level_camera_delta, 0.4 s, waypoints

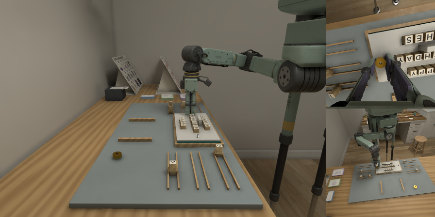R 120 282 876, 0 100 0, -20 0 -98, 25. Base. Camera 340, 0 30 95, 100 2 0

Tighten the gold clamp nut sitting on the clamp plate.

R500500500500506500490 B500500500
